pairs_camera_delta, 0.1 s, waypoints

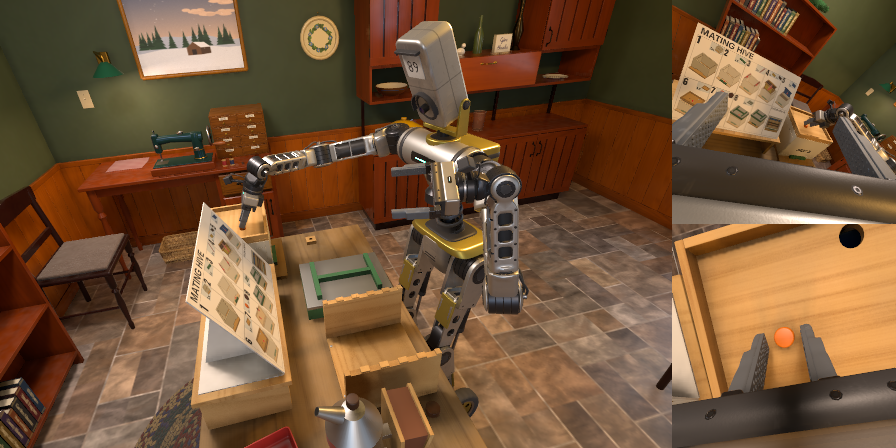R -328 -8 1270, -36 85 40, -22 -49 85, 34. L 131 -69 771, -98 6 21, 8 -80 60, 110. Base. Camera 826, -5 -86 -51

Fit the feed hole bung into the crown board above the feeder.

R: position x=+17 y=-59 z=+0 rotation rx=+0.0 ry=+0.7 rz=+0.1 | L: position x=+52 y=+29 z=+5 rotation rx=-6.9 ry=+6.6 rz=-6.3 grip=-19 | base forward=+0 left=+0 turn_left=+0.0
